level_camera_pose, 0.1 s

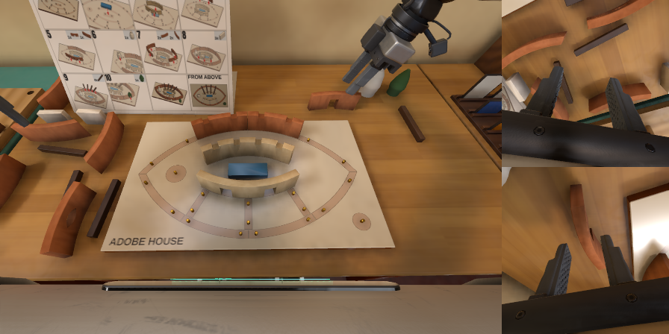R 240 299 426, -34 94 3, -7 0 -100, 36. L -360 209 192, 0 100 0, -57 0 -82, 50. Base. Head 0 58. Camera 374, 0 85 53, 100 0 0
R560575356466594503493500400036 L410552298500600500443500418050 B500500500 E500500

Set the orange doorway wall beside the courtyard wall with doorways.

R560580357
